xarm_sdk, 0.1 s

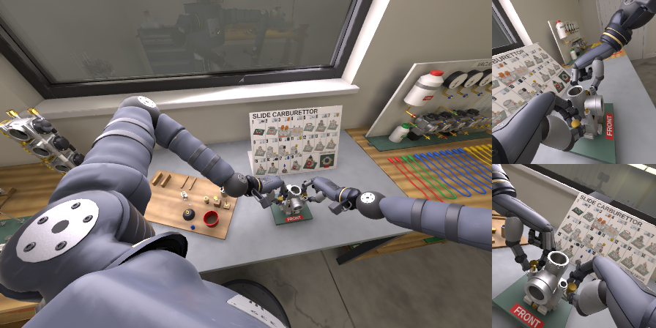R 518 25 84, -6 36 -93, 64 73 24, 10, tips 12 36 123, 25 61 125, 8 60 124, -10 40 60, -21 40 54. L 453 103 83, 13 -38 -92, -94 24 -23, 6, tips 23 -36 123, 24 -58 124, 5 -56 122, -10 -42 57, -21 -41 52. Base. Head 32 48. Camera 116 41 633, 56 36 -74, 54 -84 0
right.set_servo_cartesian([518.2, 25.3, 83.6, 165.6, -15.6, 142.9])
right.set_gripper_position(84)
right.move_thumb(11.6, 35.7, 122.8)
right.move_index(24.6, 60.5, 124.6)
right.move_middle(8.5, 59.8, 123.9)
right.move_ring(-9.9, 40.0, 60.2)
right.move_little(-20.9, 39.9, 54.2)
left.set_servo_cartesian([452.6, 103.1, 83.0, -165.8, -19.0, -109.2])
left.set_gripper_position(56)
left.move_thumb(23.0, -35.8, 122.8)
left.move_index(24.2, -58.2, 124.4)
left.move_middle(5.2, -55.9, 122.0)
left.move_ring(-9.9, -41.6, 56.5)
left.move_little(-21.4, -40.9, 51.6)
base.move(0.0, 0.0, 0.0)
head.move(32.4, 48.0)

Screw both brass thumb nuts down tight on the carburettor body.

right.set_servo_cartesian([517.0, 27.1, 85.0, 165.5, -15.8, 132.0])
right.set_gripper_position(0)
right.move_thumb(20.1, 55.1, 115.8)
right.move_index(22.0, 51.5, 121.6)
right.move_middle(5.6, 50.7, 120.4)
right.move_ring(-9.9, 41.0, 57.3)
right.move_little(-20.9, 40.4, 52.2)
left.set_servo_cartesian([453.8, 103.9, 85.0, -165.1, -19.4, -120.9])
left.set_gripper_position(3)
left.move_thumb(15.9, -42.2, 120.8)
left.move_index(23.2, -56.2, 123.4)
left.move_middle(6.2, -57.4, 123.0)
left.move_ring(-9.9, -42.0, 55.9)
left.move_little(-21.2, -41.9, 50.9)
base.move(-0.1, 0.0, 0.0)
